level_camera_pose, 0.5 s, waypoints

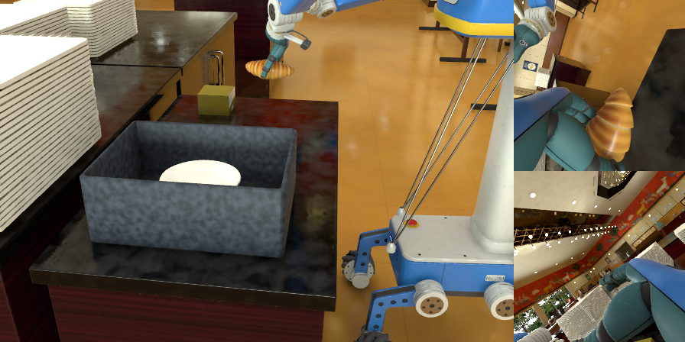R 93 223 1578, -14 -5 -99, -95 -26 15, 96, tips 15 -12 123, 21 106 124, 4 106 125. L 30 403 1432, -41 91 11, -25 0 -97, 52, tips 15 -9 125, 21 -76 125, 4 -77 125. Camera 518, 0 45 89, 100 0 0
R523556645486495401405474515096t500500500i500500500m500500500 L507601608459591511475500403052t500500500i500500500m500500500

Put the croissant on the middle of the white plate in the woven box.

R523556644 L502582586458591506486500401036t501493500i501505500m500503500
